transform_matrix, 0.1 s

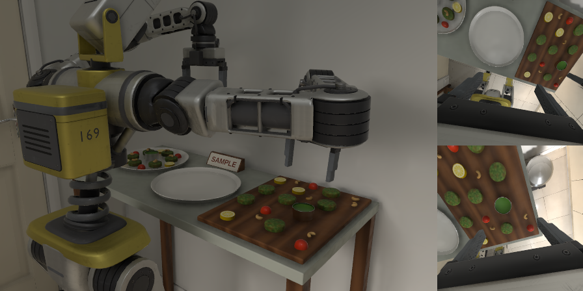R 329 -382 167, 1 6 -100, -24 -97 -6, 110. L 336 -63 331, 0 0 -100, 0 -100 0, 110. Base. Camera -491 -677 462, 79 54 -27, 56 -83 0
right matrix: 0.971 -0.240 0.011 0.329 -0.241 -0.969 0.060 -0.382 -0.004 -0.061 -0.998 0.167; gripper: 0.110
left matrix: 1.000 0.001 0.000 0.336 0.001 -1.000 0.000 -0.063 0.000 0.000 -1.000 0.331; gripper: 0.110
base: 0.000 0.000 0.000

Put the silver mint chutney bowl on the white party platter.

right matrix: 0.970 -0.244 0.012 0.337 -0.244 -0.968 0.060 -0.379 -0.003 -0.061 -0.998 0.151
